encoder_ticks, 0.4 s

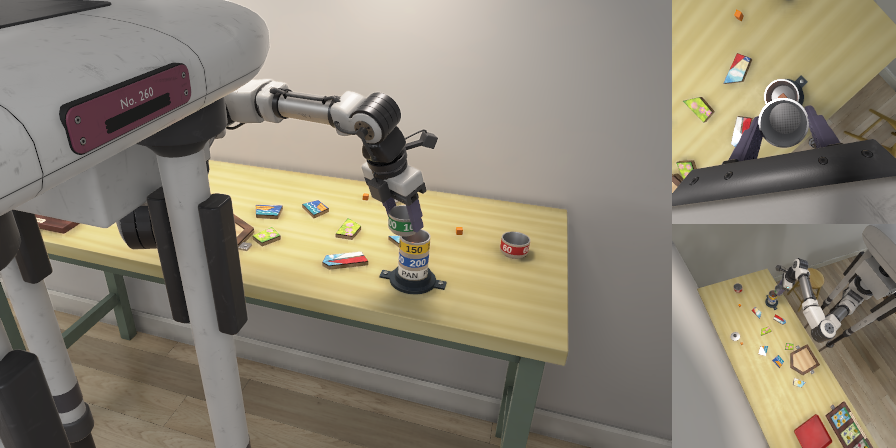R joints -24 97 79 130 -83 -88 104, 570 -281 159, 29 -19 -94, -53 -85 1, 58. Torso joints 609. Base. Camera -331 -491 663, 81 31 -49, 35 -94 -1
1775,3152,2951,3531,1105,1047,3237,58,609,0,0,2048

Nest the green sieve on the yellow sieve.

1796,3136,2982,3476,1136,1063,3272,48,609,0,0,2048
